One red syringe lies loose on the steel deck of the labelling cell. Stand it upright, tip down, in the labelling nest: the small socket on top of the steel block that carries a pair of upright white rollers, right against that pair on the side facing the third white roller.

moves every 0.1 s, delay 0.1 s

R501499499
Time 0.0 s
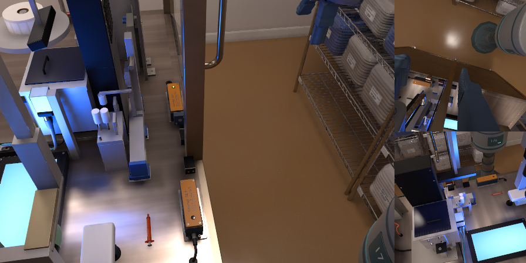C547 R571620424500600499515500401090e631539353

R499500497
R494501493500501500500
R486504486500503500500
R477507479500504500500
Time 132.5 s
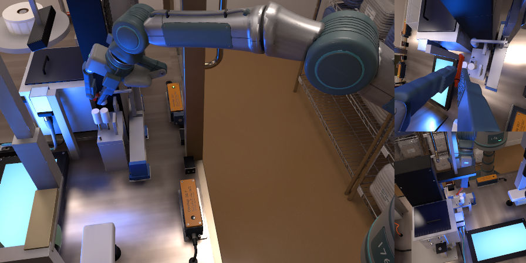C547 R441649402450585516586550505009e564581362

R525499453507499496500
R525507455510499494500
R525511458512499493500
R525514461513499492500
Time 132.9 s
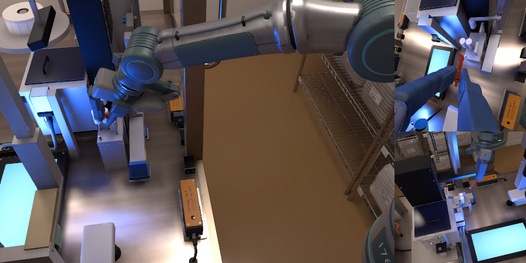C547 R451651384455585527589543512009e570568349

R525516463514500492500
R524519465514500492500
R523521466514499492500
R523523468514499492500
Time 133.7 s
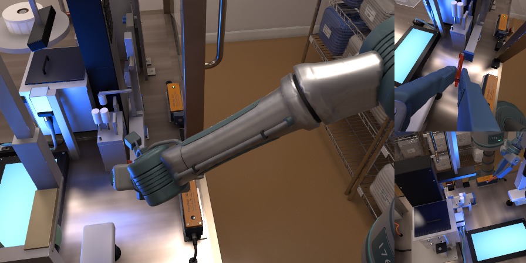C547 R469671358472576559595516525009e567569327

R520536475512499493500
R519540477511500494500
R517543479510500495500
R514546482507500496500
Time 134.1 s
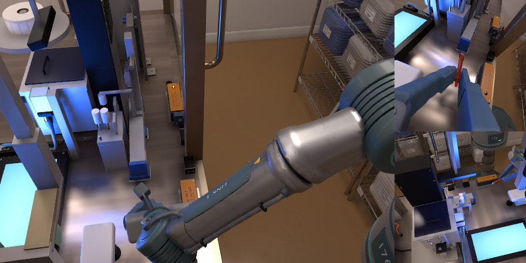C547 R476688349477568570596503528009e561580317

R511546485504499497500
R508541490502499499500
R505534494
R503524497
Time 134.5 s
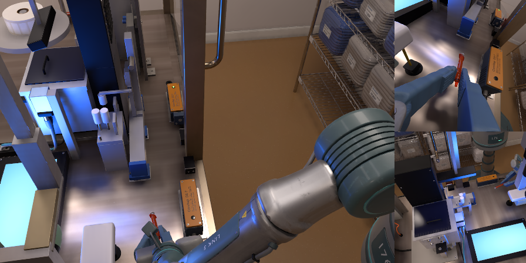C547 R479705344478565573596500529009e556593312

R502515499
R501506500
hold
hold
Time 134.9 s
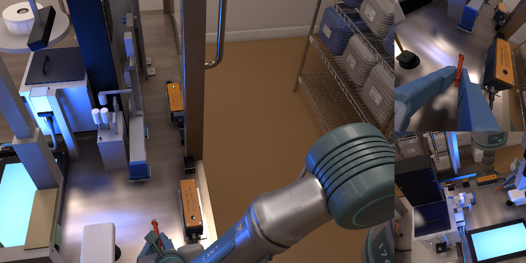C547 R479709344478565573596500529009e555596311

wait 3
R500498502
hold
R500499502
hold
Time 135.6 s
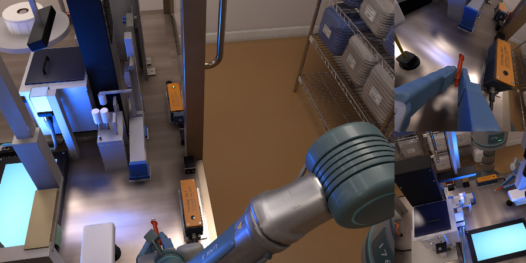C547 R479709344478565573596500529009e555596312

hold
hold
R501500500
R501502500
R501504500
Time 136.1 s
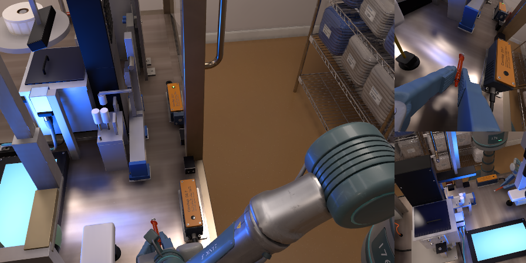C547 R479710344478565573596500529009e554596312

R501505500
R502504501
R502503501
R502502501
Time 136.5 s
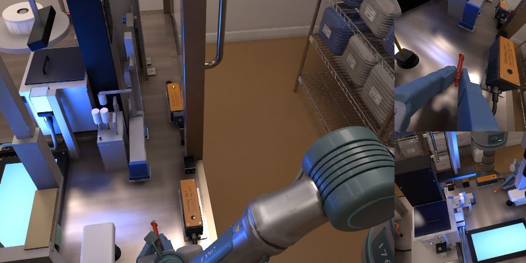C547 R479712344478565573596500529009e554598311

R501502500
R501501500
R501501500
R501501500
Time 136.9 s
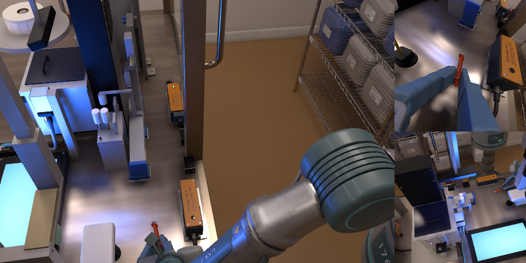C547 R479713344478565573596500529009e554599311

R501502500
R501499500
hold
hold
hold
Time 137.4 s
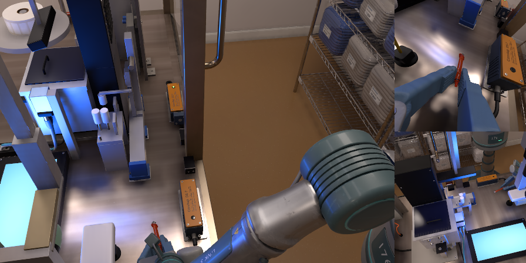C547 R479713344478565573596500529009e554599311

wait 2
R502499501493501498500
R502499500487501496500
R501499501484501496500
R501500500484500496500
R501500500484500495500
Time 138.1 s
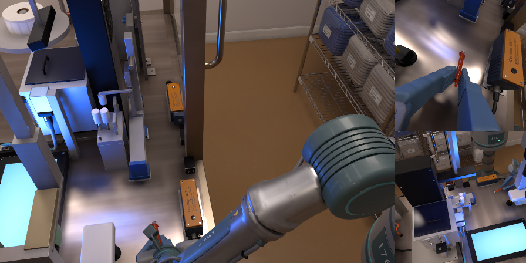C547 R479714344482577561596500528009e555593317

R501500499484500495500
R501500499484500496500
R502500499483500496500
R502500500483500495500
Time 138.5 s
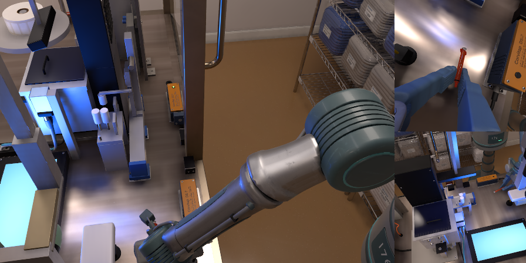C547 R479714344488590542596500528009e555589325

R501501500484500495500
R502502499484500495500
R502501499485500496508
R502500500490500498500
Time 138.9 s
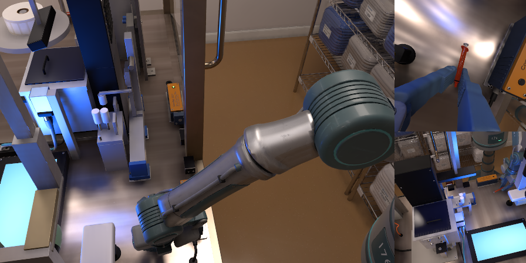C547 R479715343494598521596500528010e555589332

hold
hold
R501498499
hold
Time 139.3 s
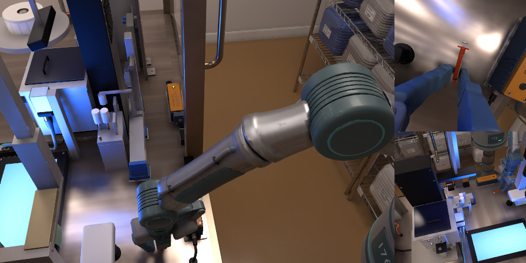C547 R479715343495599515596500528018e555589334

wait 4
R502499499
hold
hold
hold
R501495501
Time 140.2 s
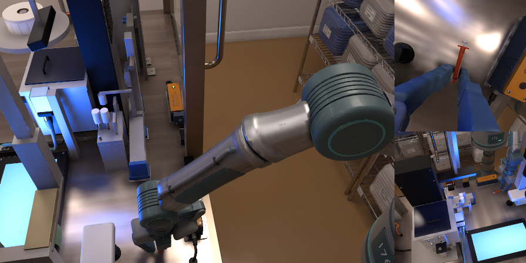C547 R480715343495599515596500528018e555589333

R501492503500501499508
R500489510498501498500
R498489517497501496512
R497491522495502494500
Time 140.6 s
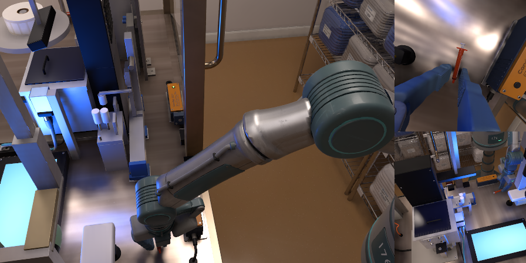C547 R479713346497599514596499527029e555589336

R497494524494503492500
R497497523494503492500
R497499521495503493500
R498501516496502495500
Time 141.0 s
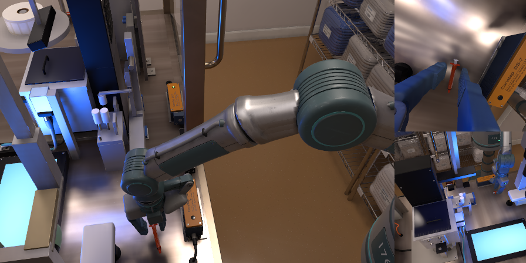C547 R477711355508599506597491524030e552597344

R500502510
R501501504
hold
hold
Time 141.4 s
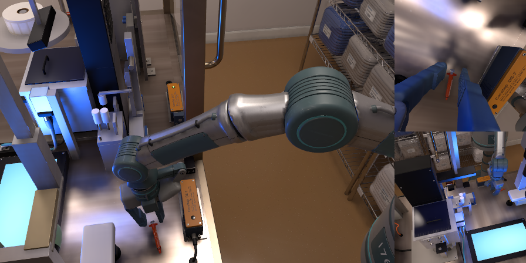C547 R477712359512599503596488524030e552601346

R501500499
R501501500
R501502502
R500502502
